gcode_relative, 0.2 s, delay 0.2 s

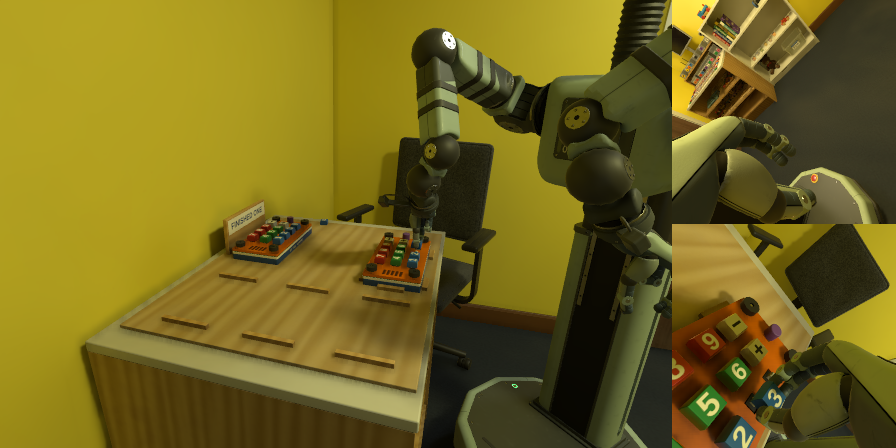R 346 -244 75, 0 0 -100, -73 -69 0, 18, tips 13 22 104, 20 54 105, 5 53 105, -9 36 47. L 358 238 151, 1 0 -100, 86 -50 1, 35, tips 12 -15 104, 20 -63 105, 6 -63 105, -9 -34 56. Base. Camera 948 436 433, -45 -83 -33, -88 48 0

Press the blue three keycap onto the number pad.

T1 G91 G1 X-1.2 Y-0.8 Z-3.8 A1.8 B-0.4 C1.0 S3.5
T2 G91 G1 X0.0 Y0.0 Z0.0 A0.0 B0.0 C0.0 S35.2
